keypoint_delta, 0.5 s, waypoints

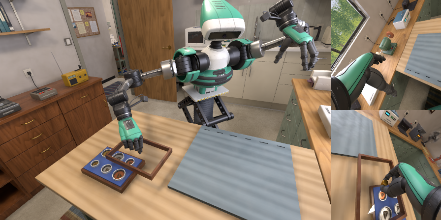R -145 460 503, 0 100 0, 47 0 -88, 6, tips 15 31 124, 16 58 126, 7 45 63, -10 42 56, -22 42 51. L 478 201 655, 0 100 0, -40 0 92, 96, tips 15 12 123, 21 -106 124, 4 -106 125, -13 -107 122, -28 -104 102. Base. Camera 564, -4 49 87, 100 8 0

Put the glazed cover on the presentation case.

R395513496500500498494500507t501515495i503484494m500500500r500500500l500500500 L500500500501501500501501500 B500500500
